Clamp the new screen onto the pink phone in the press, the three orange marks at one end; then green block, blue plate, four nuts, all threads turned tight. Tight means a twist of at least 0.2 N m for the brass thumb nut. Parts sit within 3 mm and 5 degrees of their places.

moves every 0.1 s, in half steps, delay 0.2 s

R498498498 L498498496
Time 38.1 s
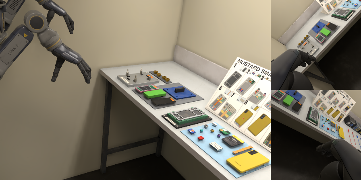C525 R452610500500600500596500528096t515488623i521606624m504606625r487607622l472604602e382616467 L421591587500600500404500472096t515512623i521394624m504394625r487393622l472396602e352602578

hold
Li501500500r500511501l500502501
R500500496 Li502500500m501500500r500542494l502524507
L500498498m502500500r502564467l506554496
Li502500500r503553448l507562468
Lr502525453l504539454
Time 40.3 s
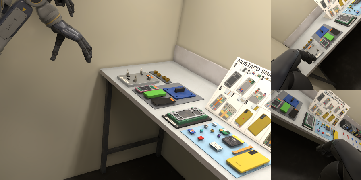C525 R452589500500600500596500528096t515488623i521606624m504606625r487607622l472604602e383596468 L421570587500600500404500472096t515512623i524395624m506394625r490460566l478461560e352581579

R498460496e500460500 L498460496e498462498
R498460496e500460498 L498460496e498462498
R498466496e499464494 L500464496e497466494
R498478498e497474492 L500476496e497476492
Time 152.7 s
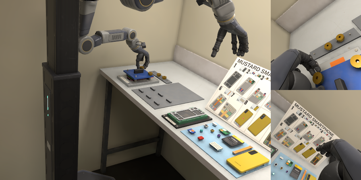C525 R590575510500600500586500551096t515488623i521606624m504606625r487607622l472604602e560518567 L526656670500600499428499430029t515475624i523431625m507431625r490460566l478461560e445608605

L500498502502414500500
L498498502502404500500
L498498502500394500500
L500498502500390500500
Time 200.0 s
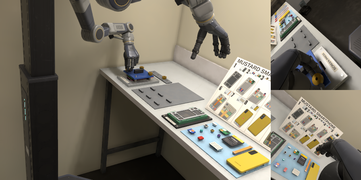C525 R570575499500600500586500551096t515488623i521606624m504606625r487607622l472604602e540518555 L505656658500600500465500594018t516469624i523436625m506436624r490460563l479460557e456599624

L502496498500538500500t500477491i499510497m500510496r500500497l500500498
L502498496500550500500t500474489i498512496m500512495l500500498
L501498494500570500500t499473488i498513495r500500497l500499498
L499498494500584500500t499470487i498516495m500513495l500499498
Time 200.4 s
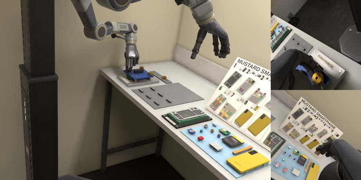C525 R570575499500600500586500551096t515488623i521606624m504606625r487607622l472604602e540518555 L506656658500600500493500600017t518469624i524436625m506437624r490460560l479460555e460595628

L497498494500574500500t496470487r500499497l500499498
L497496494500552500500
L496496496500528500500t491471487i497518494m500509496l500499498
hold
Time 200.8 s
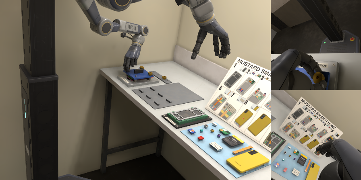C525 R570575498500600500586500551096t515488623i521606624m504606625r487607622l472604602e540518555 L506656658500600500544500590015t524468623i524436625m506441623r490459557l478459553e466590632

Lt489471487i497517494m500508497r499499499
hold
Lt492479492i498512496m501506497r500499500
Lt497494498i499503499m501502499r501500500
Lt501501500i500499500m500499500
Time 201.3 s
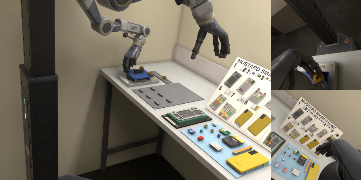C525 R570575499500600500586500551096t515488623i521606624m504606625r487607622l472604602e540518555 L506656658501600500547500588014t523468623i524436625m505440624r490458556l478458551e466589632

Lt500502500i500498500m500498500r500501500
Lt499503500i500497500m500496500
Lt498504500i500495500m500495500r500501501l500500501
Lt494512500i500490500m501488500r500501502l500501501
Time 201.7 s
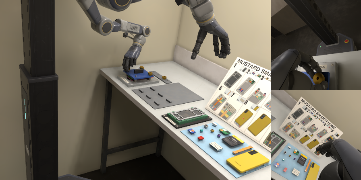C525 R570575498500600500586500551096t515488623i521606624m504606625r487607622l472604602e540518555 L506656658500600500547500588019t525471624i524435625m505438624r491459556l478458551e466589632

Lt492511500i500492500m501489501r500501506l501502505
Lt493507501r500501505l500501503
Lm501497501l501502505
L498496498500496500500r500500502l500501504
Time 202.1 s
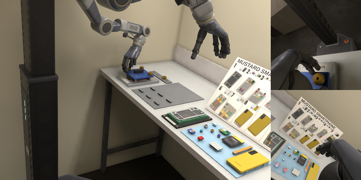C525 R570575498500600500586500551096t515488623i521606624m504606625r487607622l472604602e540518555 L506656658500600500547500588040t519481624i524425625m506427625r491460560l478460554e466589632

L498486498500478500500t499500500r500500502
L498474498500456500500l500500502
L498460498500430500500r500500502
L502456500500412500500e479530468
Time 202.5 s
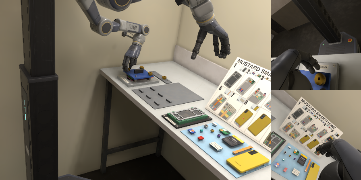C525 R570575498500600500586500551096t515488623i521606624m504606625r487607622l472604602e540518555 L506653657500600500532500595042t516482625i524425625m506425625r491460564l478461559e464591631

L520472502500406500500
L545492504500406500500r499499501
L571498510500404500500
L591500512500404498500
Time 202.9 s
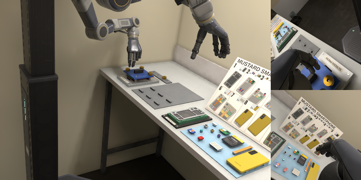C525 R569575498500600500586500551096t515488623i521606624m504606625r487607622l472604602e540518555 L510647658500600500471500596042t516482624i524425625m506425625r491460565l478461559e461596626

L599500511500404498500
L599498511500404500500
L600498513500406500500
L600502513502406498500
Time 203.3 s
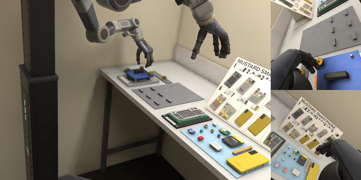C525 R570575499500600500586500551096t515488623i521606624m504606625r487607622l472604602e540518555 L532647661499600499410500543042t516482624i524425625m506425625r490460566l478461559e463598617

L597520511502406498500
L591536510502410500500e545480468
L569540508504422500500e546476472
L546538502504434500500
